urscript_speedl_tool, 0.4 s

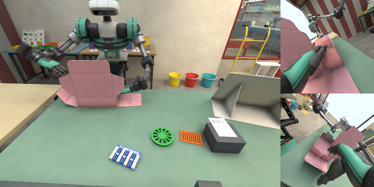R -511 349 748, 15 99 1, 99 -15 0, 96, tips 15 -11 123, 21 105 124, 4 105 125, -13 105 122, -28 102 104. L -163 506 762, -46 88 12, 89 45 8, 30, tips 55 -104 74, 26 -143 97, 4 -154 102, -18 -144 98, -40 -123 85. Base. Camera 1297, 0 53 85, 100 -1 0

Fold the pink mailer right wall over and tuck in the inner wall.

speedl(in_tool([-0.002, -0.114, 0.057, -0.18, 0.00, -0.02]), a=5) # right
rq_move(84) # right
set_thumb([0.000, 0.041, -0.001]) # right
set_index([0.000, -0.033, 0.002]) # right
set_middle([0.000, -0.044, -0.001]) # right
set_ring([-0.001, -0.043, 0.000]) # right
set_little([0.002, -0.044, 0.014]) # right
speedl(in_tool([0.000, 0.000, 0.000, 0.00, 0.00, 0.00]), a=5) # left
rq_move(174) # left
set_thumb([0.000, 0.000, 0.000]) # left
set_index([0.000, 0.000, 0.000]) # left
set_middle([0.000, 0.000, 0.000]) # left
set_ring([0.000, 0.000, 0.000]) # left
set_little([0.000, 0.001, -0.004]) # left
set_base([0.000, 0.000, 0.000])
